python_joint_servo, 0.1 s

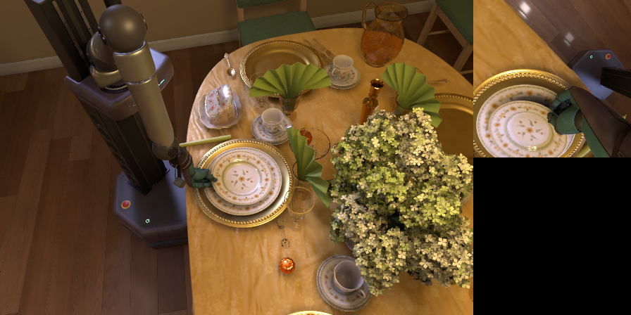R joints 15 49 -5 119 82 23 32, 463 -36 61, 54 64 -54, -34 -41 -84, 0, tips 17 50 120, 21 62 125, 4 62 124, -12 61 121, -27 60 109. Torso joints 727. Camera 940 -434 1080, -38 41 -83, 80 60 -7
arm.servo_j([0.265, 0.862, -0.084, 2.078, 1.429, 0.399, 0.566])
arm.gripper.move(0.000)
arm.move_thumb(0.017, 0.050, 0.120)
arm.move_index(0.021, 0.062, 0.125)
arm.move_middle(0.004, 0.062, 0.124)
arm.move_ring(-0.012, 0.061, 0.121)
arm.move_little(-0.027, 0.060, 0.109)
torso.move(0.727)

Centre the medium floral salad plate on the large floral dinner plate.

arm.servo_j([-0.014, 0.863, -0.281, 2.033, 1.145, 0.395, 1.012])
arm.move_thumb(0.020, 0.069, 0.110)
arm.move_index(0.020, 0.046, 0.119)
arm.move_middle(0.005, 0.057, 0.123)
arm.move_ring(-0.012, 0.058, 0.120)
